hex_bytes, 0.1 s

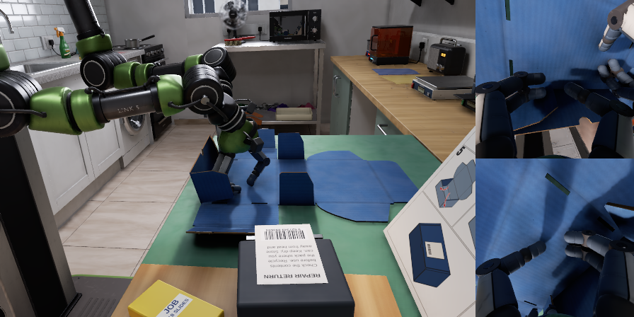R -4 348 663, 4 100 -8, -83 -1 -56, 25, tips 0 -21 129, 12 21 131, -12 22 130. L -43 316 765, 5 97 -25, -2 -25 -97, 25, tips 0 22 129, 12 -21 131, -12 -19 130. Base. Camera 351, -2 38 92, 100 5 0

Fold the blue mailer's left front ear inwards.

8008008008008008009BE8008008008008008008008008008487A77BB8038007D6CBC8008008008008008008007F580F800800800
